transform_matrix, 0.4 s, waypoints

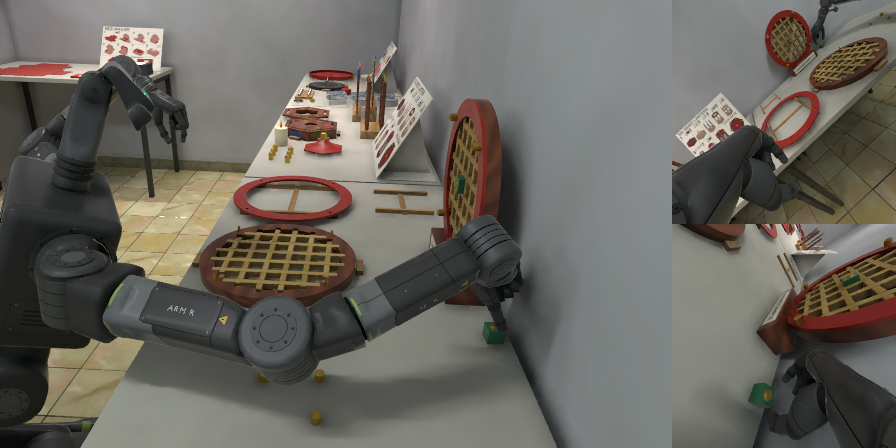R 743 -454 56, 36 -18 -92, 56 82 6, 30, tips 15 16 125, 15 78 126, 6 44 74, -10 40 66, -21 39 60. L 399 474 154, 13 -11 -99, -76 63 -17, 15, tips 15 -26 124, 15 -69 125, 6 -43 74, -10 -40 66, -22 -39 59. Base. Camera 152 -955 547, 43 80 -42, 89 -46 4
right matrix: -0.744 0.564 0.358 0.743 0.536 0.824 -0.183 -0.454 -0.398 0.056 -0.916 0.056; gripper: 0.030; thumb: 0.015 0.016 0.125; index: 0.015 0.078 0.126; middle: 0.006 0.044 0.074; ring: -0.010 0.040 0.066; little: -0.021 0.039 0.060
left matrix: -0.637 -0.760 0.130 0.399 -0.771 0.627 -0.109 0.474 0.001 -0.169 -0.986 0.154; gripper: 0.015; thumb: 0.015 -0.026 0.124; index: 0.015 -0.069 0.125; middle: 0.006 -0.043 0.074; ring: -0.010 -0.040 0.066; little: -0.022 -0.039 0.059
base: 0.000 0.000 0.000

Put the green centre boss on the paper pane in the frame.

right matrix: -0.757 0.542 0.365 0.744 0.514 0.839 -0.179 -0.452 -0.404 0.052 -0.913 0.051; index: 0.015 0.077 0.126
left matrix: -0.637 -0.760 0.129 0.399 -0.771 0.627 -0.110 0.474 0.003 -0.170 -0.986 0.154; thumb: 0.015 -0.025 0.124; index: 0.015 -0.068 0.125; middle: 0.006 -0.043 0.075; little: -0.021 -0.039 0.059
